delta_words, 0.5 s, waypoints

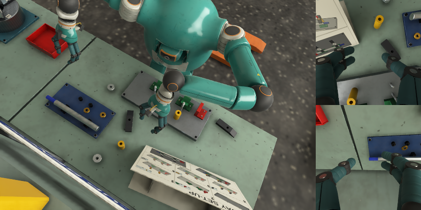R -328 725 558, -28 93 -24, 82 10 -56, 52, tips 0 -35 145, 12 34 147, -12 34 147. L 34 767 281, -29 91 -29, -72 -1 69, 55, tips 0 36 146, 12 -36 146, -12 -36 147. Camera 1766, 8 90 42, 100 -9 0

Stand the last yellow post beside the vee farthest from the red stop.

R right 0 ccw 1 open 1t500499500i500501500m500501500 L left 101 down 47 near 58 tipaway 0 open 1t500500500i500500500m500500500
